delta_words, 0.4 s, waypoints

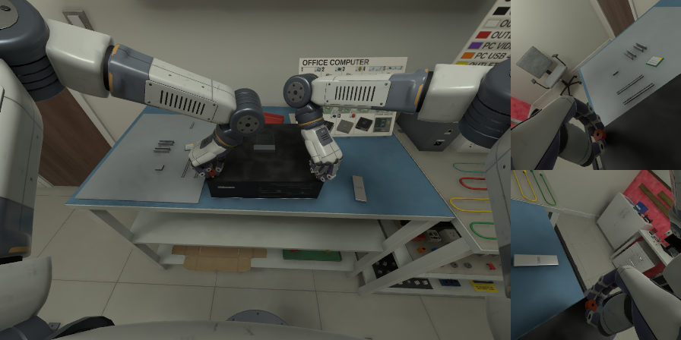R 180 394 349, 0 100 0, 54 0 -84, 11, tips 15 33 124, 24 59 125, 6 58 125, -10 43 56, -22 42 51. L -123 396 352, 0 100 0, 100 0 -3, 11, tips 15 -33 124, 23 -60 125, 6 -58 125, -10 -43 56, -22 -42 51. Base. Head 4 48. Camera 510, 0 74 67, 100 0 0

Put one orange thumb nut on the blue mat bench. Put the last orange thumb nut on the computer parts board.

R right 1 up 6 tipaway 0 close 11t500512496i499492497m499495498r500500501l500500500 L up 6 tipaway 0 close 11t501493498i499504499m501504498r500500500l500500500 B500499500
